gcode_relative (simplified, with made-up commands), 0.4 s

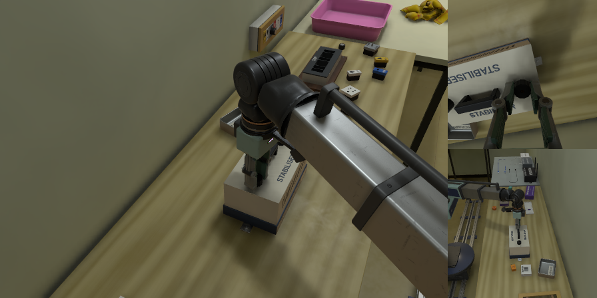R 671 -357 125, 0 0 -100, 22 98 0, 25. Camera 488 101 639, 37 -65 -67, -88 -47 -3

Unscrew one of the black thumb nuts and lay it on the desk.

G91 G1 X0.2 Y0.0 Z0.9 A0.0 B0.0 C47.1 S0.0
